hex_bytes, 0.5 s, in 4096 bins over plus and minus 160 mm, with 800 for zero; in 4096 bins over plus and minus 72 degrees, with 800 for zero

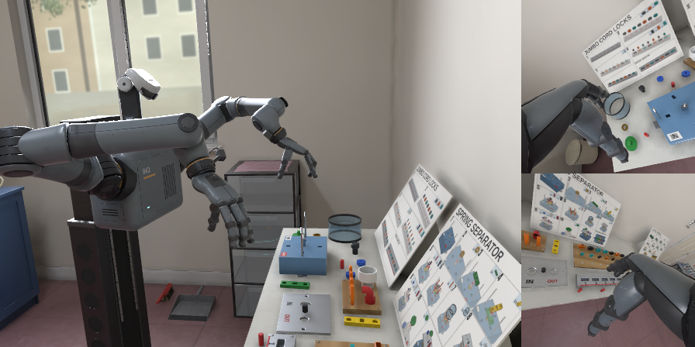R -88 322 873, -1 100 0, 69 1 -73, 96, tips 17 -13 122, 29 106 123, 6 107 125, -18 107 121. L 111 321 1407, 0 100 0, -100 0 -2, 95, tips 17 13 122, 29 -106 123, 6 -91 124, -17 -97 122. Base. Camera 573, -1 22 98, 100 5 0

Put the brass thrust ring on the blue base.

80080080080080080000080080080080080080080080080080080080080080080080080080042780080080080080D80080094B62481F9D956D800800800
